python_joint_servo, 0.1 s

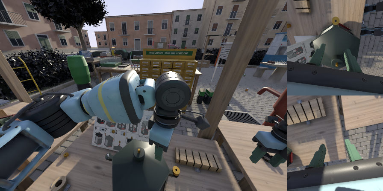R joints 88 79 -54 114 -91 101 44, 414 -433 980, 0 -1 -100, -18 -98 1, 50. L joints 120 5 -76 98 97 -104 159, 395 -48 1063, 1 1 -100, -90 44 0, 50. Torso joints 423. Base. Camera 197 3 1360, 88 3 -47, 4 -100 0
right.servo_j([1.537, 1.376, -0.945, 1.991, -1.590, 1.763, 0.763])
right.gripper.move(0.050)
left.servo_j([2.100, 0.080, -1.324, 1.716, 1.698, -1.815, 2.780])
left.gripper.move(0.050)
torso.move(0.423)
base.move(0.000, 0.000, 0.000)

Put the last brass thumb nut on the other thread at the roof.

right.servo_j([1.536, 1.376, -0.946, 1.990, -1.592, 1.762, 0.762])
left.servo_j([2.231, 0.266, -1.452, 1.807, 1.821, -1.698, 2.713])
